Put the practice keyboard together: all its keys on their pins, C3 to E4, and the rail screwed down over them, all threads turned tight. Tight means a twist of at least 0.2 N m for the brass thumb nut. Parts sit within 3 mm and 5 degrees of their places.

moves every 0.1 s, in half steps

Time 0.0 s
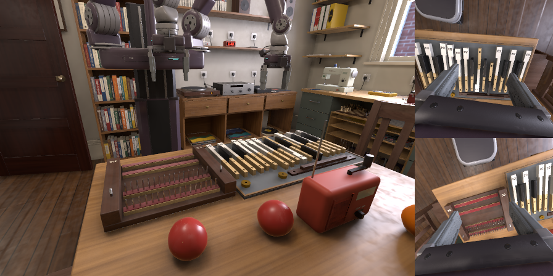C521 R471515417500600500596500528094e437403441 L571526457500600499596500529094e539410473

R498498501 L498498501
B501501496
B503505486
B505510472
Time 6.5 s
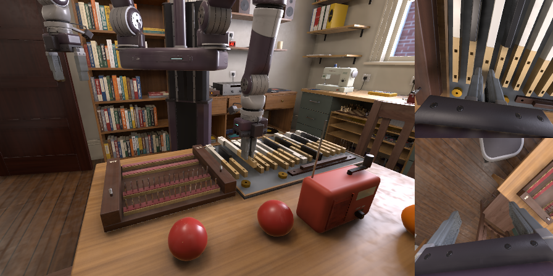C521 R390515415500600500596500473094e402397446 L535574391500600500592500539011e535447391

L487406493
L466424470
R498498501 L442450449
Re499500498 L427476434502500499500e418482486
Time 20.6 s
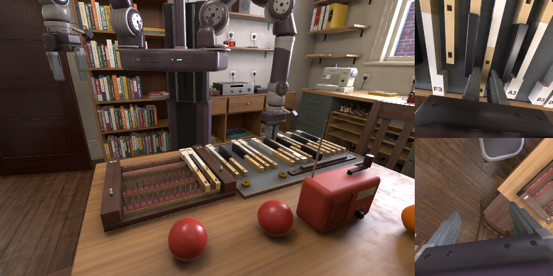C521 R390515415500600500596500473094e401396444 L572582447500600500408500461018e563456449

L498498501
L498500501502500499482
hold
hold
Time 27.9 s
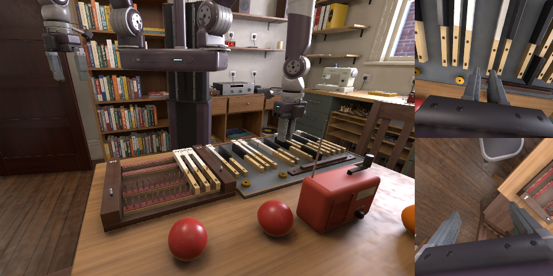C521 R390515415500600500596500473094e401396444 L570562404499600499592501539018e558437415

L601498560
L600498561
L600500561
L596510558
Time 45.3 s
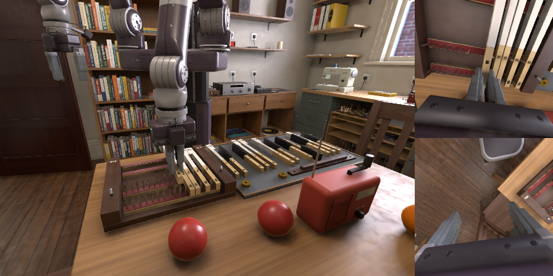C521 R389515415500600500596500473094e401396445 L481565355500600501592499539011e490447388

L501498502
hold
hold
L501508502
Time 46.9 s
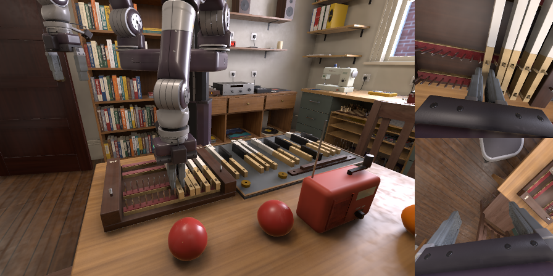C521 R389515415500600500596500473094e401396445 L481576355499600501592500539011e490457386

L501502502500498500507
L501502502500500500500
hold
L500492504
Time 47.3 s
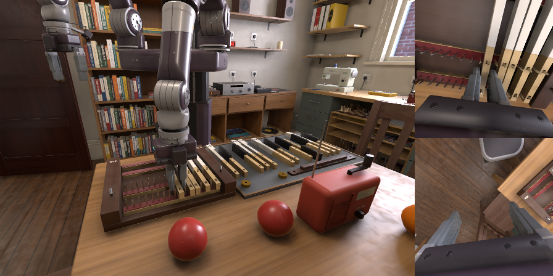C521 R389515415500600500596500473094e401396445 L481576355499600501592500540018e490458386

L500464504
L505438504497500499500
L525432514
L551444528499500498500
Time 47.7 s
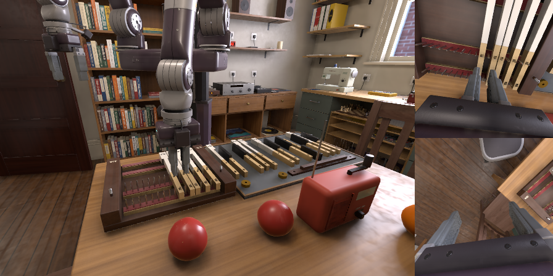C521 R389515415500600500596500473094e401396445 L485565357499600500592501540018e491447388

L576466541
L590488550
L596498554
L597498555
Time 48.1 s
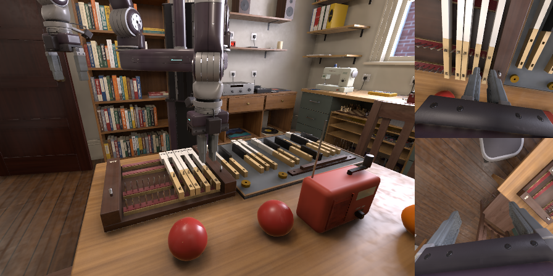C521 R390515415500600500596500473094e401396445 L501562366500600500592500540018e503440390

L597498555
L595498556
L595498556502502499500
L597498555
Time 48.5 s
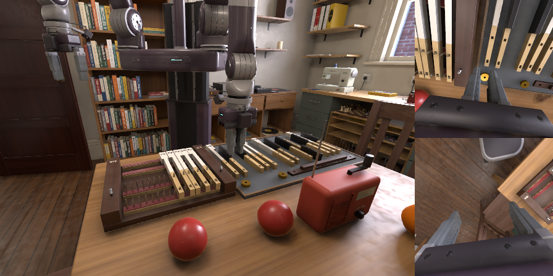C521 R390515415500600500596500473094e401396445 L524562378500600500592500539018e519437393

L597498555
L597498555
L598498553
L598498553
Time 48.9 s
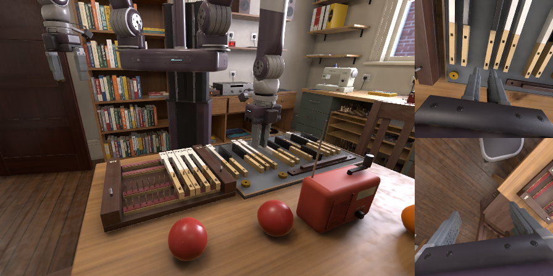C521 R390515415500600500596500473094e401396445 L544562390500600500592500539018e537437399

L596496554500500500500e576500550
L597498551e571504553
L592508551e567514551
Re499500498 L584522548e560528545
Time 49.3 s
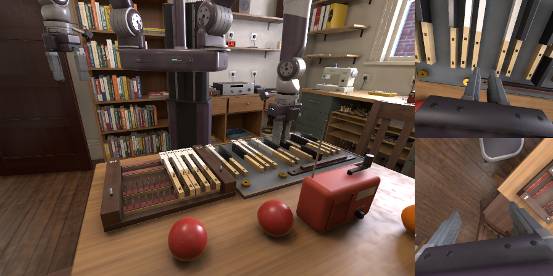C521 R390515415500600500596500473094e401396445 L564564400499600500592501539018e553438409

L562544535
L536558522
L515540510
L505512504
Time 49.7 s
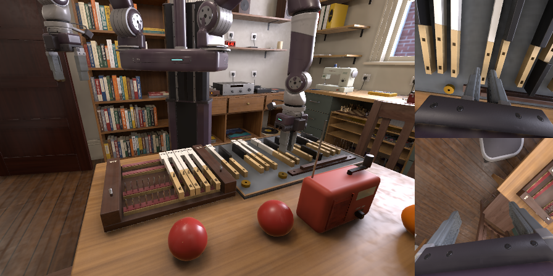C521 R390515415500600500596500473094e401396444 L571573404499600500592500539018e560448413

hold
L499498503
hold
hold
hold
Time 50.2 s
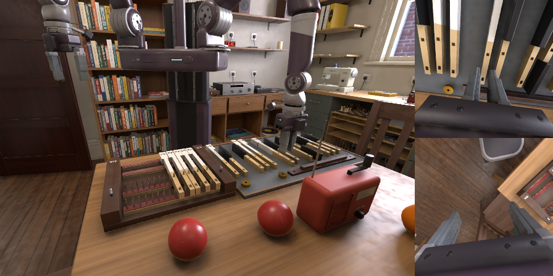C521 R390515415500600500596500473094e401396444 L571573404500600500592500539018e560448413

L499500503
hold
L499498503
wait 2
L498514505
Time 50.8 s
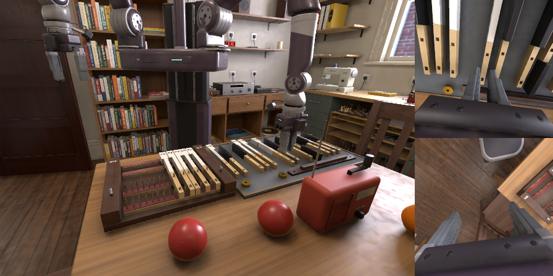C521 R390515415500600500596500473094e401396444 L571573404500600500592500539018e561448413

L497532508
L498540505
L499536503
L499520503
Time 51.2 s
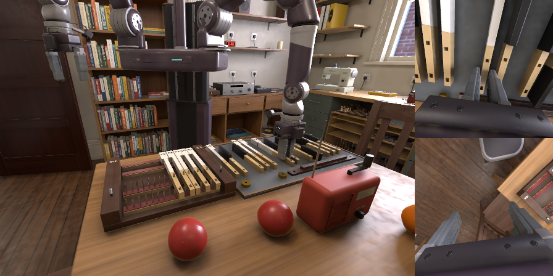C521 R390515415500600500596500473094e401396444 L571581405500600500592500539018e562456413

L499506503
hold
hold
hold
hold
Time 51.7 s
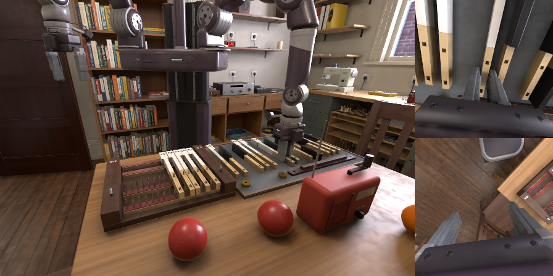C521 R390515415500600500596500473094e401396444 L571582405500600500592500539018e562457413

L498498501500500500482
hold
hold
hold
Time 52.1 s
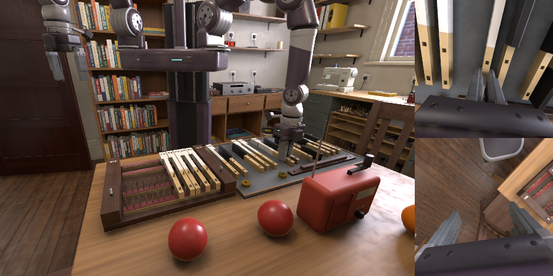C521 R390515415500600500596500473094e401396444 L571582405500600500592500539011e562457413

L499480503
L499448503
L496422500
L489410497
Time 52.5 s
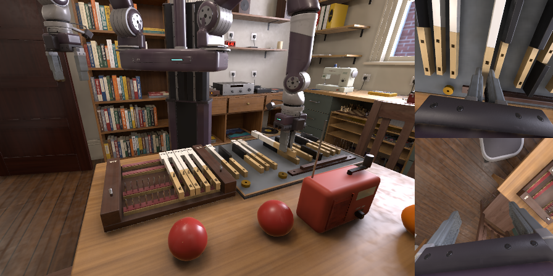C521 R390515415500600500596500473094e401396444 L571571405501600500592500539011e560447414

L469420485
L442442467
L420466456
L407486452
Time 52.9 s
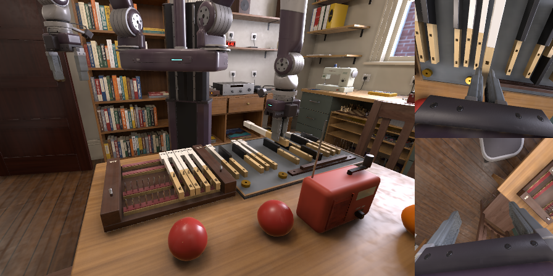C521 R390515415500600500596500473094e401396444 L558560398501600500592499539011e550435410

L404496451
L404500451
L404500451
L403500449
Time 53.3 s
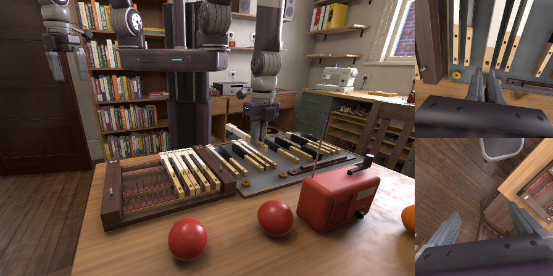C521 R390515415500600500596500473094e401396444 L540560388500600500592500539011e535435400

L403498449
L403498449
L403500449
L403500449498500501500
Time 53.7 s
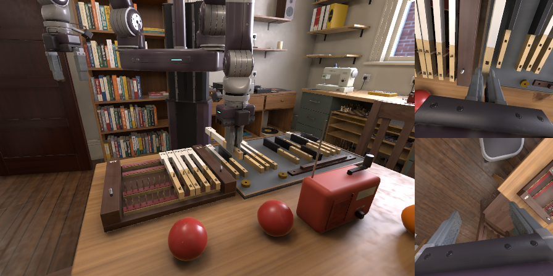C521 R390515415500600500596500473094e401396445 L520560377501600501592499539011e518435393

L404500451
L404500451
L403500449500500500500
L403498449
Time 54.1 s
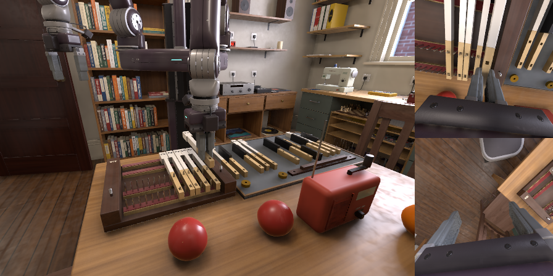C521 R390515415500600500596500473094e401396445 L497561365501600500592499539011e501438389

L405500448
L405500448
L415508454
L435522466500498504500
